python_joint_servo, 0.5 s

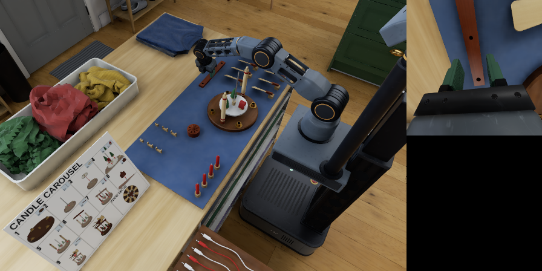R joints 3 64 53 -19 64 96, 672 -86 62, 0 -29 -96, -100 0 0, 44. Torso joints 474. Base. Camera 66 910 1083, 32 -50 -81, -84 -54 0
arm.servo_j([0.049, 1.120, 0.922, -0.334, 1.112, 1.672])
arm.gripper.move(0.044)
torso.move(0.474)
base.move(0.000, 0.000, 0.000)

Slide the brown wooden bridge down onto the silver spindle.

arm.servo_j([0.067, 1.184, 0.901, -0.343, 1.065, 1.672])
